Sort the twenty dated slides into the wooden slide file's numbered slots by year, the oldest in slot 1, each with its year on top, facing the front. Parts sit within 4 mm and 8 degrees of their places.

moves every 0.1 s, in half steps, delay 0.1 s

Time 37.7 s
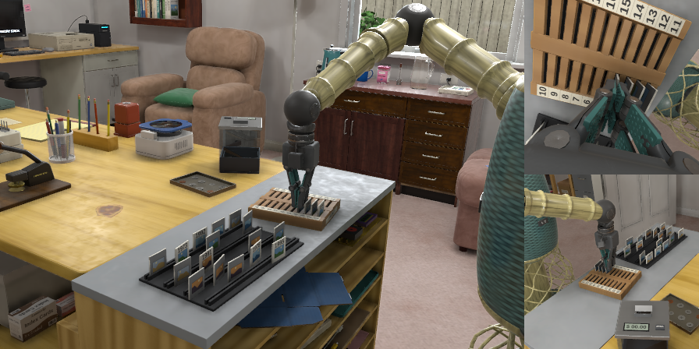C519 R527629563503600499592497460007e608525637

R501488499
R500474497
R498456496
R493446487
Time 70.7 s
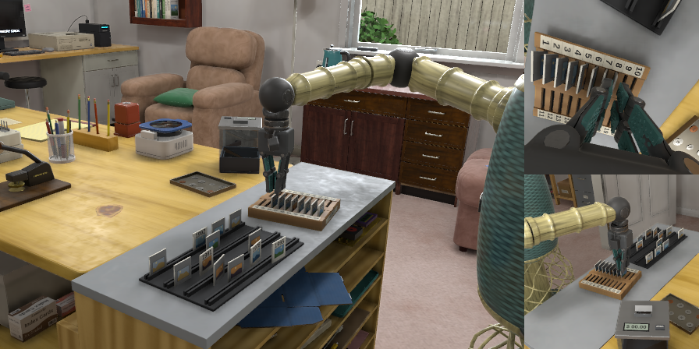C519 R512622573503600498409503541010e606556646

R465476450501502499500
R446490424503506500500e428492448
R431498401501506501500e411496431
R422502390501506501500e403498419
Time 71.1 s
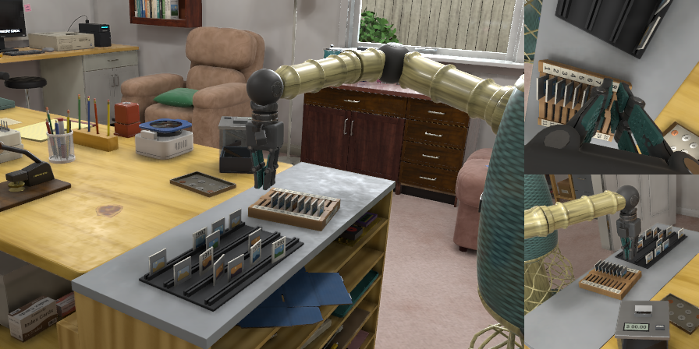C519 R503617560503600499410503543010e596552639

R421500386501506501500e403500410
R421500386500506503500
R421500386500508503500
R421500386500508503500
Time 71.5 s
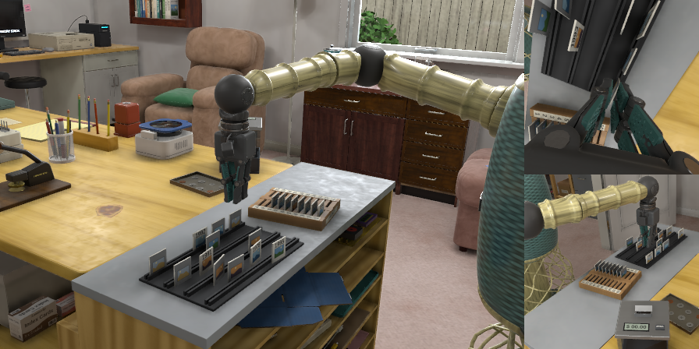C519 R486617536503600499412503547010e575552620

R421502386502506504500
R419502385502506504500
R421502389500506503500e438514380
R422506390500506503500e443522377
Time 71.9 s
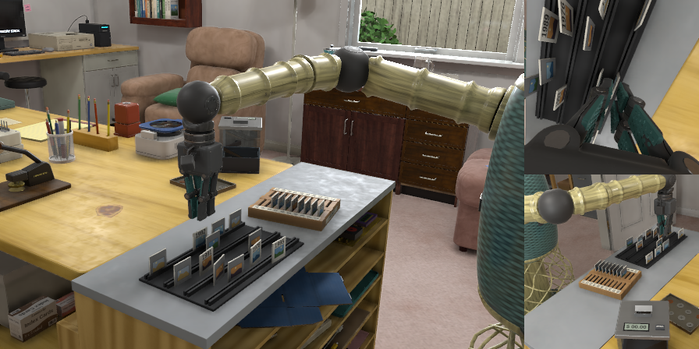C519 R468617512502600500414502551010e558552595

R430516400502506504500
R443524418
R460530443499504504500
R477524472
